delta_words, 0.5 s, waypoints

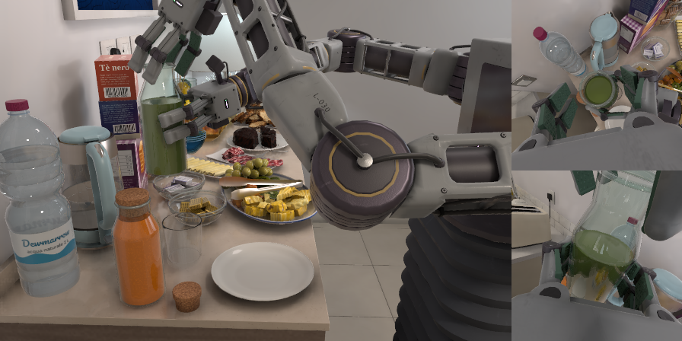R -170 184 730, -79 22 -57, -58 1 81, 76. L -159 87 732, -52 83 20, 37 0 93, 84. Camera 489, 0 35 94, 100 0 0

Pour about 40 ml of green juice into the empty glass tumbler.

R right 16 down 11 away 3 tipnear 1 tipright 3 close 10 L right 29 up 47 near 21 close 1
